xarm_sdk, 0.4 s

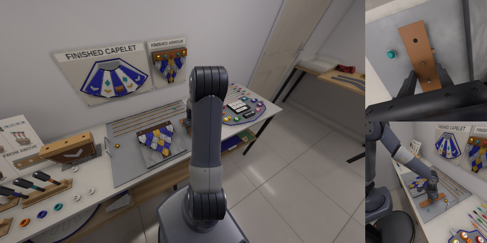R 453 -196 31, 0 0 -100, 1 100 0, 45. Base. Camera 12 114 675, 61 -33 -72, -48 -88 0
arm.set_servo_cartesian([453.3, -195.6, 31.3, -179.9, 0.1, 179.7])
arm.set_gripper_position(348)
base.move(0.0, 0.0, 0.0)

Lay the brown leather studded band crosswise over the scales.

arm.set_servo_cartesian([456.0, -191.1, 51.6, -179.6, 0.5, 181.7])
arm.set_gripper_position(270)
base.move(-0.1, -0.1, 0.0)
